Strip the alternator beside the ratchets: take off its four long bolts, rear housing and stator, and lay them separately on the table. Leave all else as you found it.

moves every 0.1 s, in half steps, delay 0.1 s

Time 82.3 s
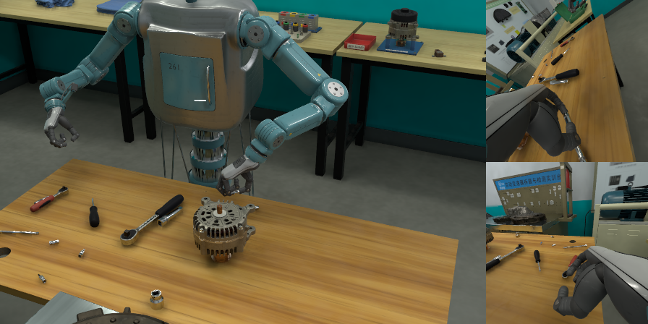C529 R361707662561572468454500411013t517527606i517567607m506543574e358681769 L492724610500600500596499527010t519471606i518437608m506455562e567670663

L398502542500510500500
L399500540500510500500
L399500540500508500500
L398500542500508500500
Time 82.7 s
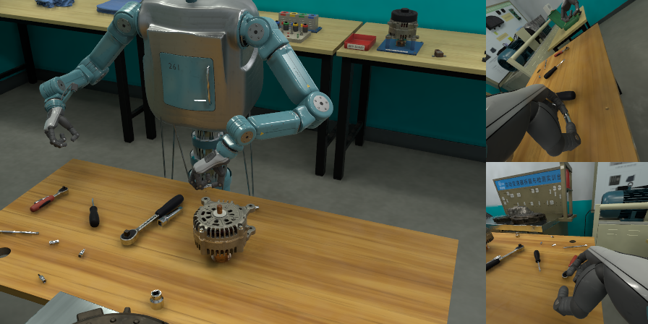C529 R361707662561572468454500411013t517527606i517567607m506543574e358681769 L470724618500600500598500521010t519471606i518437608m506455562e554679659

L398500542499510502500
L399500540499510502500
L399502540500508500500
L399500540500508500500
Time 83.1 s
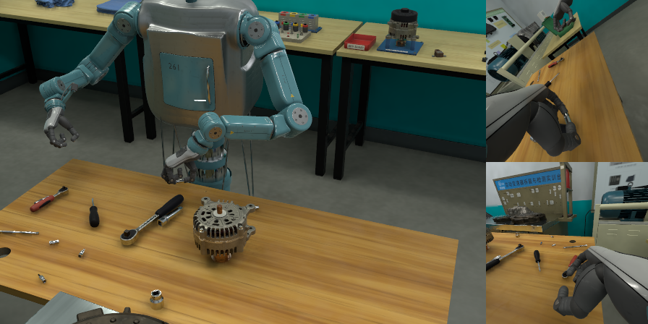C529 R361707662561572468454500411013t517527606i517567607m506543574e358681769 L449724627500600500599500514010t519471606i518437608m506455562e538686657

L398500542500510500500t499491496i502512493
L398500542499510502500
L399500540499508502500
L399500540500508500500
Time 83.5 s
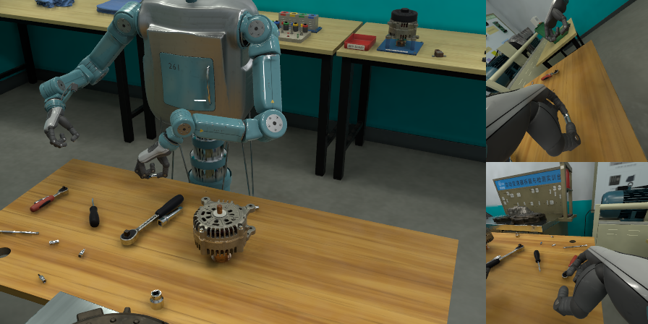C529 R361707662561572468454500411013t517527606i517567607m506543574e358681769 L427724636500600500600500508010t518471607i518437608m506455562e518689656

L401502541500508500500
L403506540499508502500
L409512536499506502500
L415518532501504503500e427476502
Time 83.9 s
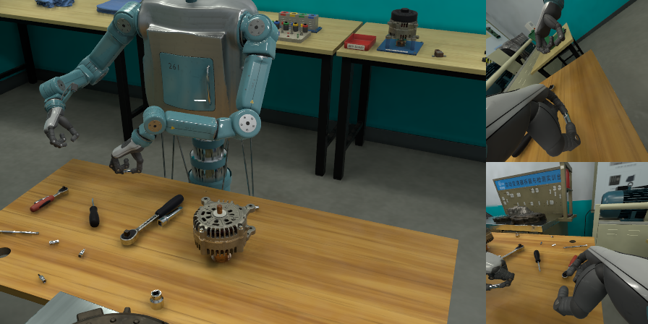C529 R361707662561572468454500411013t517527606i517567607m506543574e358681769 L406725644500600500600500502010t518471607i518437608m506455562e499688657

L427526526e439466490
L439530519500502500500e448464490
L454532514e457472494
L467528509e469480495
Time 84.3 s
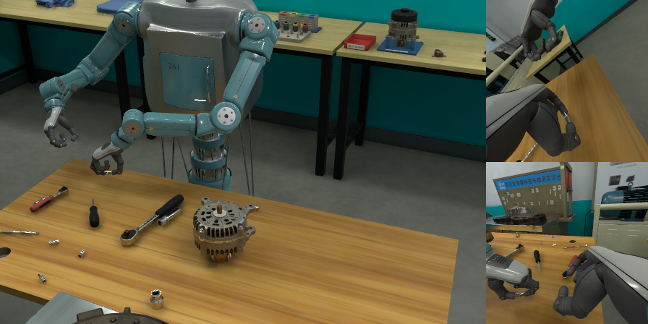C529 R361707662561572468454500411013t517527606i517567607m506543574e358681769 L390730650500600500600500499010t518471607i518437608m506455562e485681657

L483520503e485486495
L493512501e495492496
L500508500e501496498
hold
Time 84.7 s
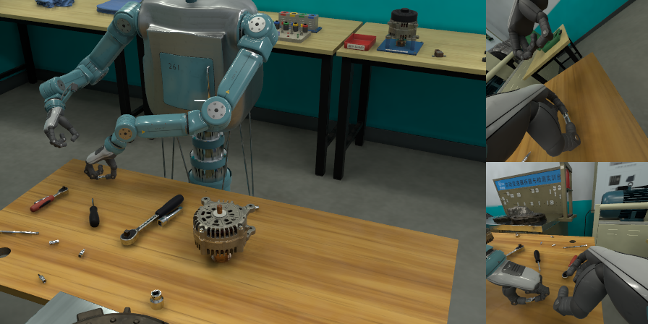C529 R361707662561572468454500411013t517527606i517567607m506543574e358681769 L385734651500600500600500499010t518471607i518437608m506455562e480678656

hold
hold
hold
L500502500e501496494
L500506500e500494491
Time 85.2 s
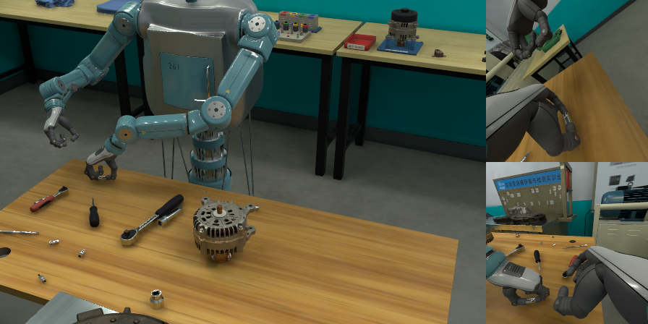C529 R361707662561572468454500411013t517527606i517567607m506543574e358681769 L385735651500600500600500499010t518471607i518437608m506455562e480678656

L500506500e500494491
L500506500e499494493
L500506500e499492493
L500506500e498492495
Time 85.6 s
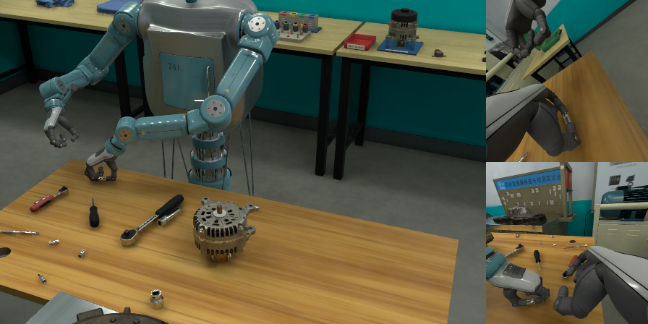C529 R361707662561572468454500411013t517527606i517567607m506543574e358681769 L385736651500600500600500499010t518471607i518437608m506455562e480677654

L500506500e498492495
Le500494496
L500500500
hold
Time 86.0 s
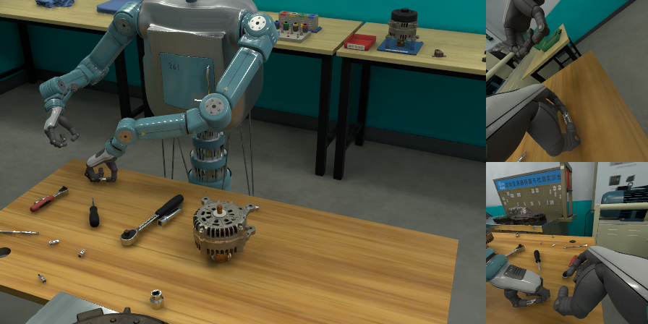C529 R361707662561572468454500411013t517527606i517567607m506543574e358681769 L385737651500600500600500499010t518471607i518437608m506455562e480675653

hold
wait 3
Lt499492497i502511494
Lt500497499i501505498
Lt500501500i500499500
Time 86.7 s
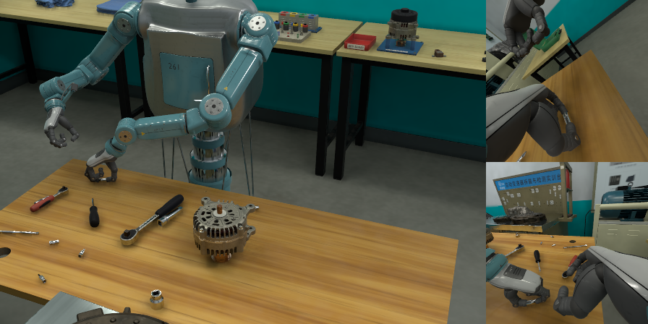C529 R361707662561572468454500411013t517527606i517567607m506543574e358681769 L385737651500600500600500499010t518471607i518437608m506455562e480675653

hold
Lt500502500i500498500
Lt500503500i500498500
Lt499505500i499495500m500500501
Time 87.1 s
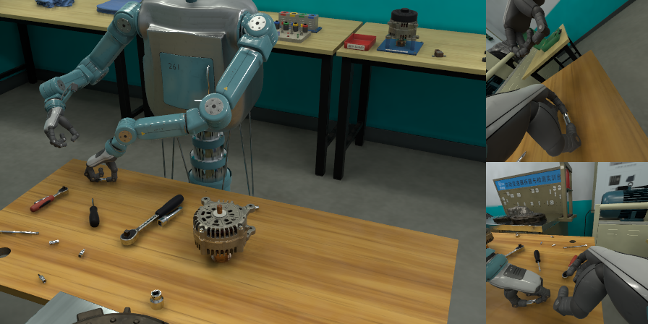C529 R361707662561572468454500411013t517527606i517567607m506543574e358681769 L385737651500600500600500499012t518473607i518435608m506455562e480675653

Li499493500m500501505
Lt499502500m500502507
Li500496500m500502507
Li500498500m500500506
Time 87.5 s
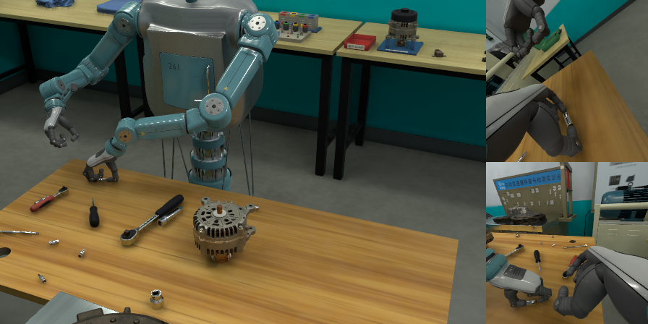C529 R361707662561572468454500411013t517527606i517567607m506543574e358681769 L385737651500600500600500499019t517477607i517429608m506457568e480675653

Lm500499505
hold
Li499500500
Li499501500
L500494500i500501500
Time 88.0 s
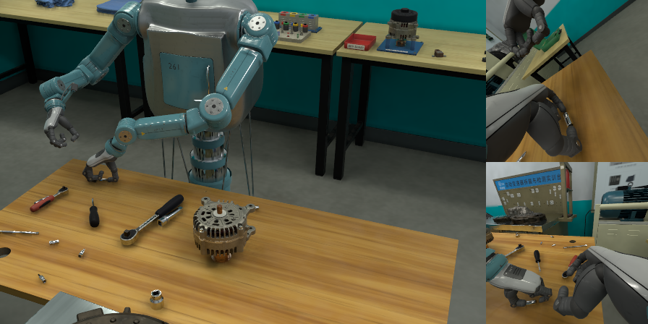C529 R361707662561572468454500411013t517527606i517567607m506543574e358681769 L385737651500600500600500499020t517477607i517428608m506456574e480675653

L501488498500498500500
L509476495504498502500i500501500e514490478
L522466490508496501500i500501500e528492471
L539456480514494502500i500501500e550500468
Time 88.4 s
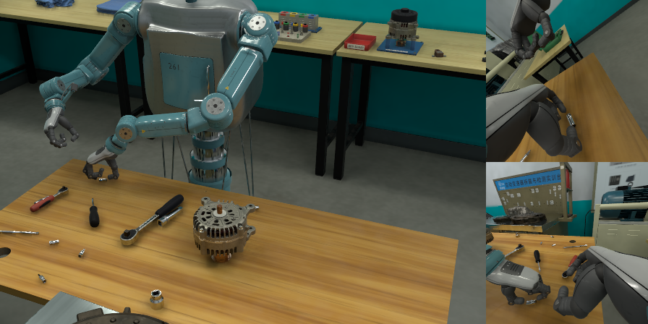C529 R361707662561572468454500411013t517527606i517567607m506543574e358681769 L386733650499600502600501500019t517477607i517429608m506456574e481674651

L555450474522490505500e568504467
R503500499500500504500 L569448468528488506500
R506500496503498508500 L578446463532486506500
R513502495504496515500 L581448462536484507500
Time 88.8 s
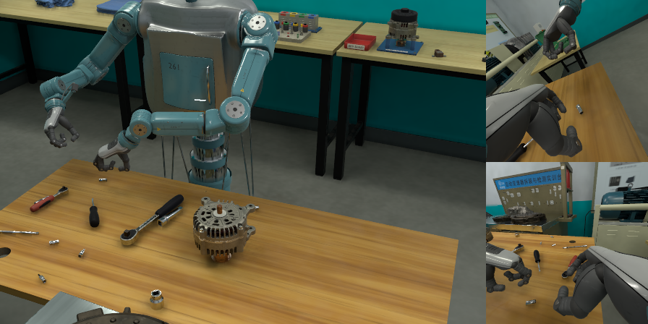C529 R361707661560573468454499411013t517527606i517567607m506543574e358681769 L398722645495598518600504508019t517477607i517430608m506456574e494674644

R519504493507494523500 L577452465536484507500
R522504490508492530500 L571456468535486509500
R525506487509492535500t501500500 L566460470533486508500
R528508486510490537500 L561464472534486507500
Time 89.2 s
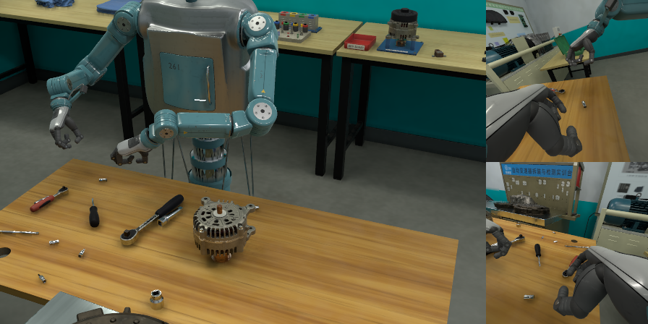C529 R365708660547584475459496409013t517527606i517567607m506543574e357681767 L414712639485590541598507521019t517477607i517430608m506456574e513675640

R530508487510490537500 L558464473536486507500
R528506486508490536500 L555464474536484507500
R528506486508492536500 L557466475534484507500
R530506487510492537500 L556468477534486507500
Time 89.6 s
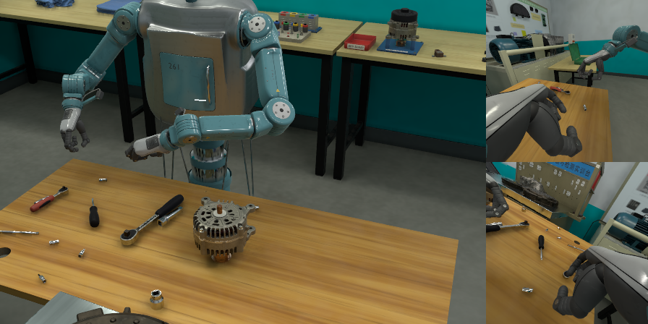C529 R370710657524596483467491406013t518527606i517567607m506543574e357683760 L426703634475576560594505534019t517477607i517430608m506456574e525675641

R530508487510490537500 L555468474535486509500
R529510489510490535500 L552472477535486509500
R527510488510490535500 L548478480534486507500e541498512
R527512488510492537500 L540486483534484507500e535500514
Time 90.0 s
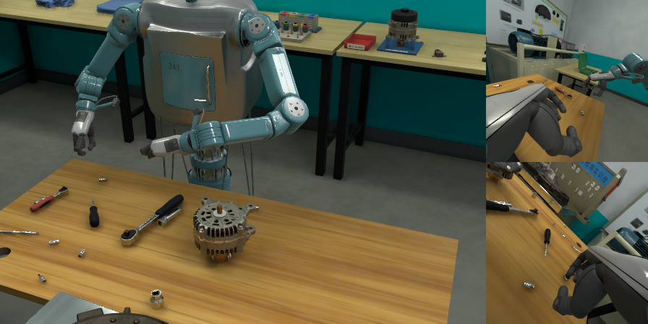C529 R375712655499600491476490403013t518527606i517567607m506543574e359687751 L437696630463557573590501544019t517477607i517430608m506456574e536675644

R525516489510492537500 L536494483534484507500
R521520492510490537500 L532500488536486507500
R518524495510490537500 L529504489535486509500
R516526494510490535500 L527506488533484508500
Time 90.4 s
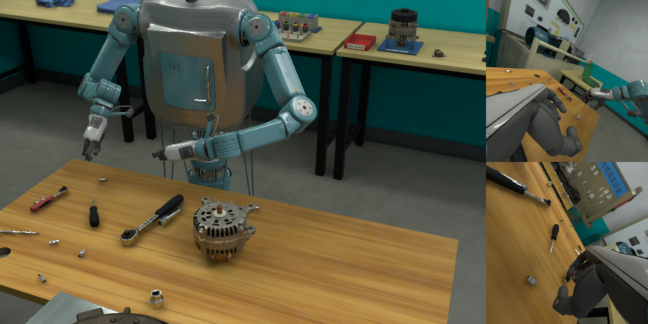C529 R379715653472596496485491402013t518527606i517567607m506543574e363690743 L444694627452535581584493553019t517477607i517430608m506456574e542676647

R516528494509490535500 L526506490533484508500
R514528493508490536500 L526506490534486507500
R513528495510492537500 L526506492534486507500
R513526495509492533500 L524506491532486508500
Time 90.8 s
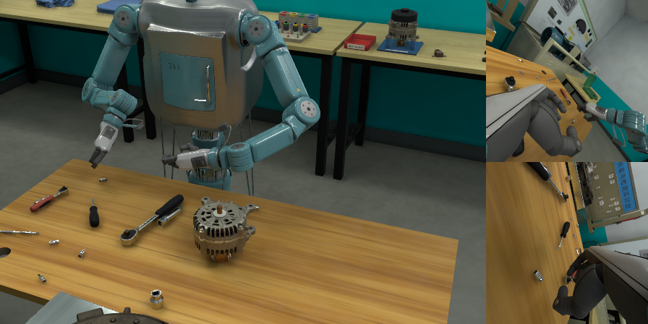C529 R381721652448585499494495400013t518527606i517567607m506543574e368692738 L449694625442512580579484559019t517477607i517430608m506456574e545679652

R512522497507492529500 L520506494527488508500
R508518497505494522500 L515502496520492505500
R505512498504496515500 L510502498514494502500
R503506499503498508500 L505500498
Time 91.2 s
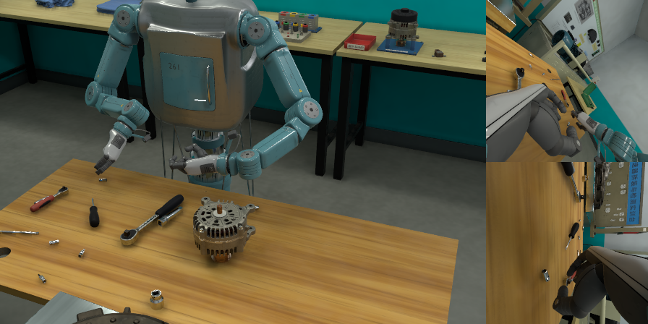C529 R383725652432573500499499400013t518527606i517567607m506543574e372694734 L453695624435495576575476562019t517477607i517430608m506456574e548681657

L503500499
hold
hold
R498508499
R498518499
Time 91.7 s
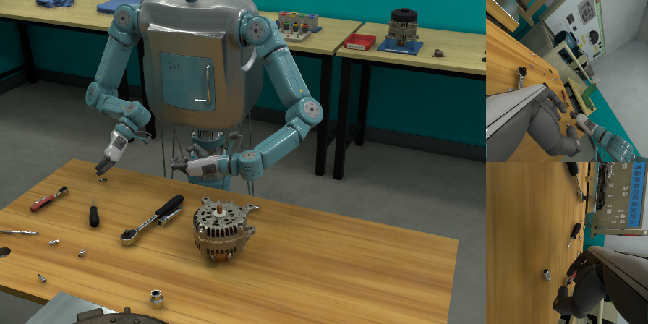C529 R383725652430572500500500400013t518527606i517567607m506543574e372694733 L454695623435493575574475562019t517477607i517430608m506456574e548681657

R500528500
R500532500
R500530500
R500522500
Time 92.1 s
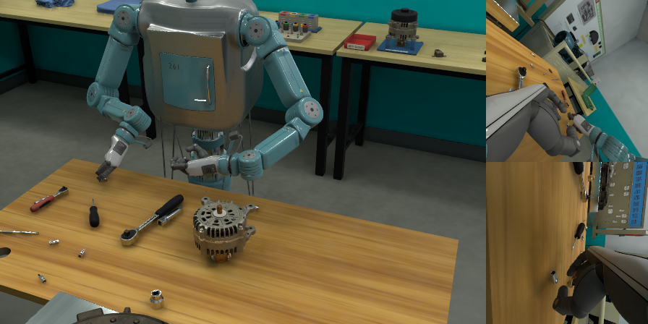C529 R383730651430572501499500400013t518527606i517567607m506543574e373695734 L454695623435494575574475562019t517477607i517430608m506456574e548681657

R500512500
hold
hold
hold
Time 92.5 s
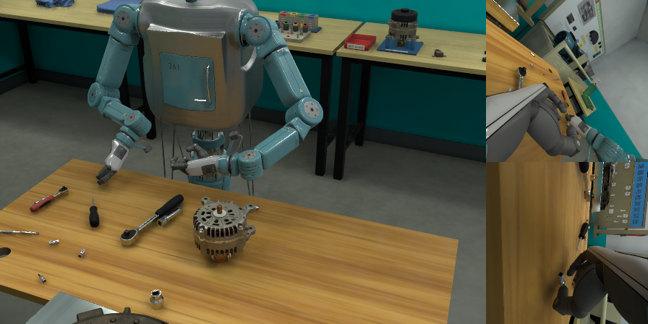C529 R383733651430572500499500400013t518527606i517567607m506543574e374695735 L454695623435494575574475562019t517477607i517430608m506456574e548681657

R500502500
R500504500
R500506500
R501506498
R500508500
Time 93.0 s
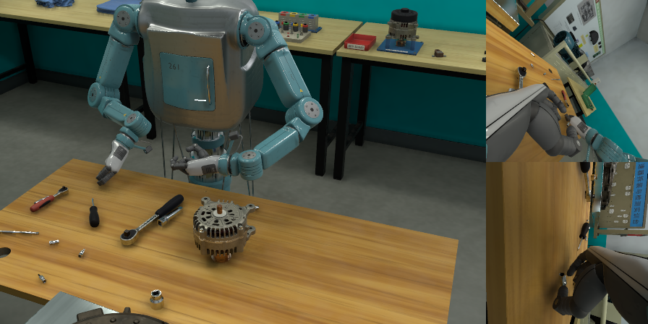C529 R383734651430572500500500400013t518527606i517567607m506543574e374695735 L454695623435494575574475562019t517477607i517430608m506456574e548681657

R500508500
R500508500
R500506500
R500500500
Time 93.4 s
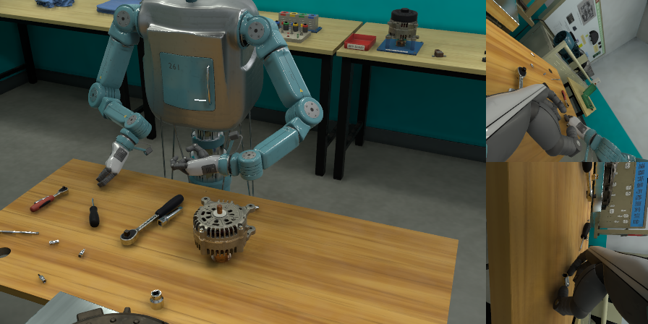C529 R383735651430572500499500400013t517527606i517567607m506543574e374695735 L454695624435494575574475562019t517477607i517430608m506456574e548681657

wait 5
Rt500503500i500497500
Rt500505500i500495500
hold
Ri501495500
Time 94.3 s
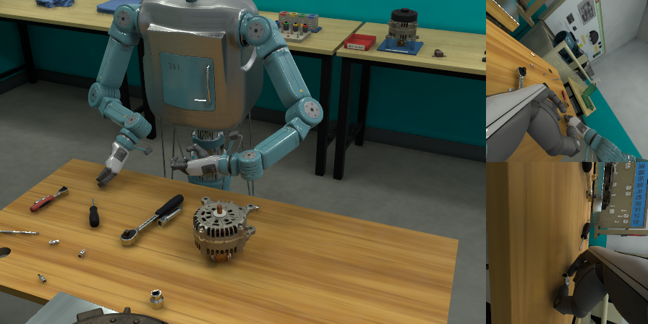C529 R383735651430572500500500400010t517529606i518565608m506543574e374695735 L454695623435494575574475562019t517477607i517430608m506456574e548681657

Ri501495500
Rt501501500i501495500
Rt500502500i500495500
Rt500503500i500495500
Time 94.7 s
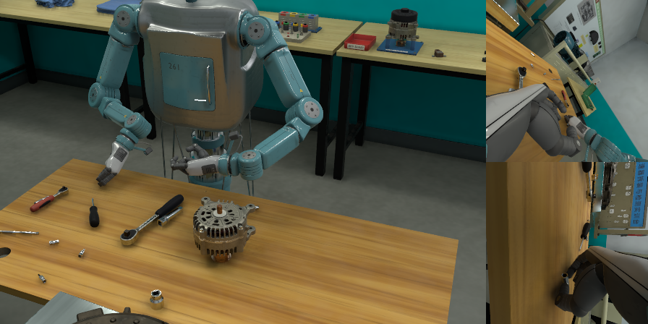C529 R383735651430572500499500400004t517532606i519559608m506543574e374695735 L454695623435494575574475562019t517477607i517430608m506456574e548681657

R500500500t500504500i500498500
Rt501501499i501498499m500500499
Rt501504497i501495497m500500497
R500500500t501504497
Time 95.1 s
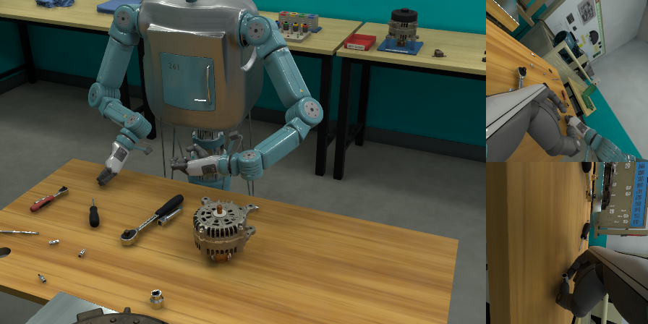C529 R383735651430572500500500400001t517534607i519557608m506543574e374695735 L454695623435494575574475562019t517477607i517430608m506456574e548681657

Rt500502498i500497498m500500497
Rt500502499m500500497
Rm500500497
Rm500500497
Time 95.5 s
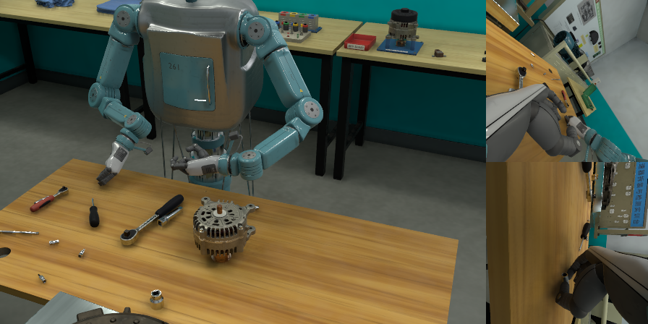C529 R383735651430572500500500400001t518534606i519557608m506544570e374695735 L454695623435493575574475562019t517477607i517430608m506456574e548681657

hold
R500502500m500500497
hold
R500500500
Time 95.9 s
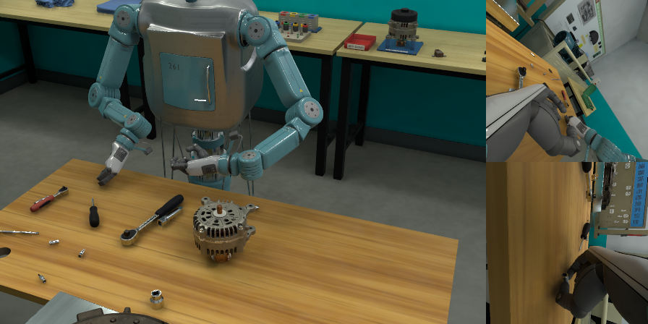C529 R383735651430572500499500400001t518534606i519557608m506544566e374695735 L454695623435494575574475562019t517477607i517430608m506456574e548681657

Rm500501498
hold
hold
R500498500m500500499
R500494500499500497500t500503498i501496498
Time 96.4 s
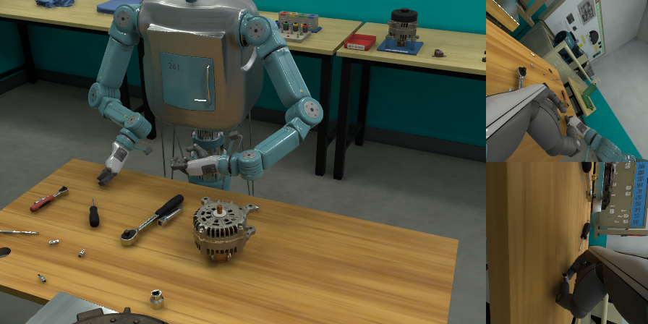C529 R383735651430572500500500400002t518534606i519557608m506545564e374695735 L454695623435494575574475562019t517477607i517430608m506456574e548681657

R500490500499500487500t500504498i501495498
R497486501499500473500m500501499
R497484501500500465500
R498486499499500464500
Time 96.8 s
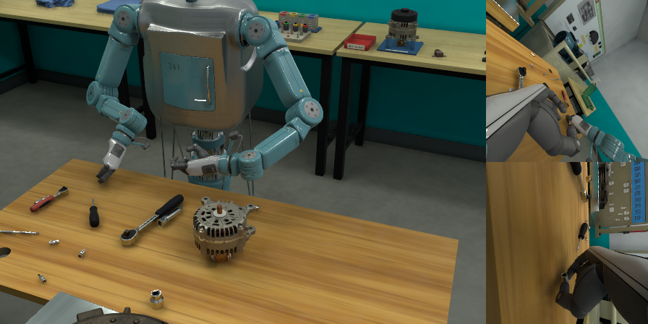C529 R383733651440580500500500400002t518534606i519557608m506545563e372695736 L454695623435493575574475562019t517477607i517430608m506456574e548681657

R498488499499500464500
R497488501500500465500
R497490501500500465500
R498494499499500464500
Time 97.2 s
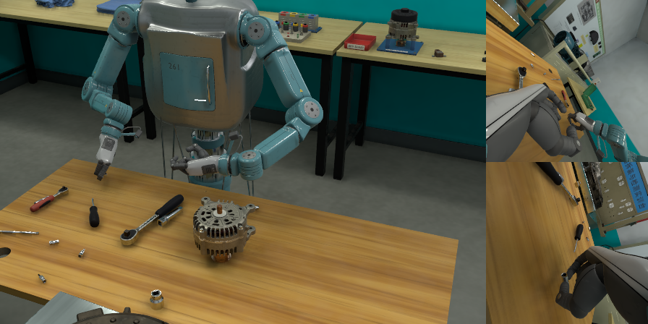C529 R383731651463593500500500400002t518534606i519557608m506545563e367692739 L454695623435493575574475562019t517477607i517430608m506456574e548681657

R498496499499500464500
R497498501500500465500
R498500499500500465500
R498502499500500465500
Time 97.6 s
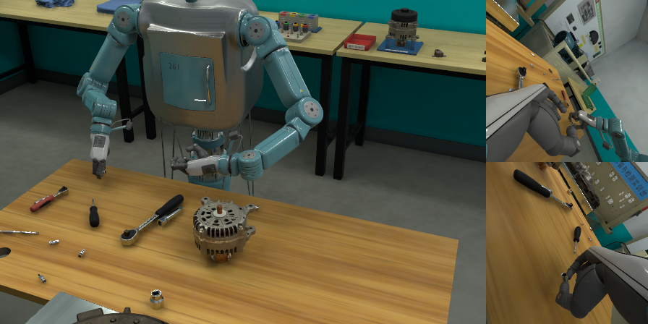C529 R384731651488599500500500400002t518534606i519557608m506545563e363690742 L454695623435493575574475562019t517477607i517430608m506456574e548681657

R497502501499500464500
R497500501499500464500
R500500500500500465500
R500500500500500465500
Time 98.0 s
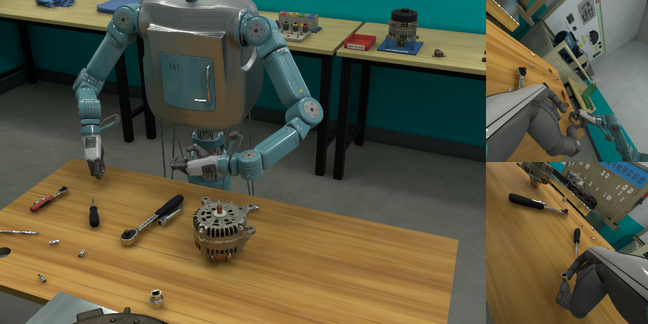C529 R385731651514599500500500400002t518534606i519557608m506545563e359687745 L454695623435494575574475562019t517477607i517430608m506456574e548681657

R498502499499500464500
R497506501499500464500
R500508500499500462500
R500510500501500463500
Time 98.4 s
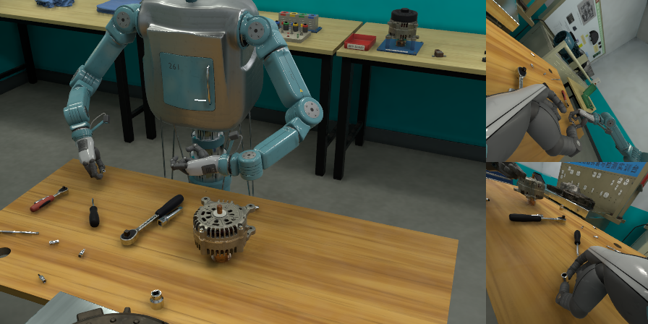C529 R385731651539592499500500400002t518534606i519557608m506545563e356685747 L454695623435494575574475562019t517477607i517430608m506456574e548681657

R500510500500500465500
R500508500499500464500
R500508500499500464500
R500508500500500467500
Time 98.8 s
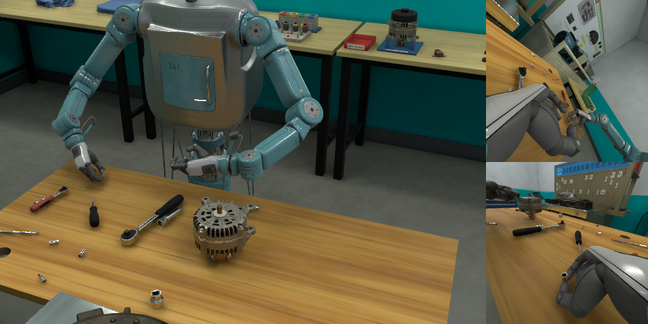C529 R386733651561579499499500400002t518534606i519557608m506545563e356685747 L454695623435494575574475562019t517477607i517430608m506456574e548681657

R500506500501500478500
hold
hold
hold
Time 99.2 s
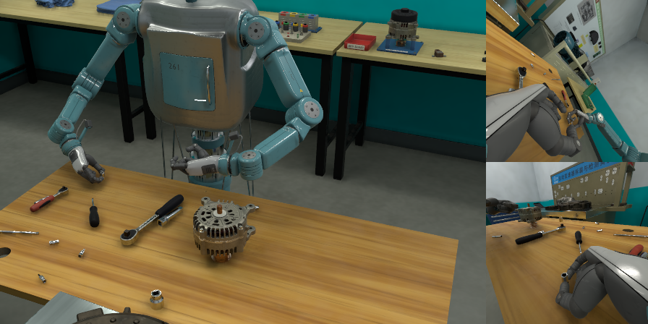C529 R387733651571570500499500400002t518534606i519557608m506545563e358686745 L454695623435494575574475562019t517477607i517430608m506456574e548681657

R500502500
R500506500
R500508500
R500508500
R500506500
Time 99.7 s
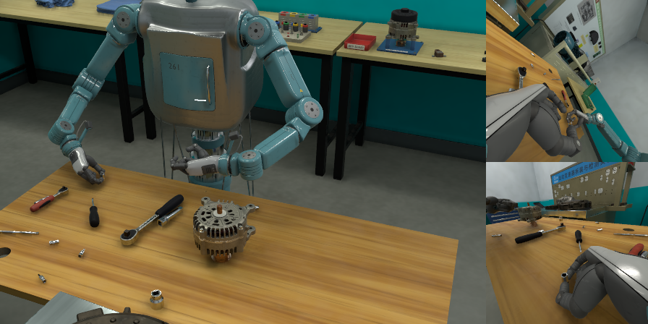C529 R386735651571571500500500400002t518534606i519557608m506545563e359687745 L454695623435494575574475562019t517477607i517430608m506456574e548681657

R500506500
R500506500
R500508500
R500508500
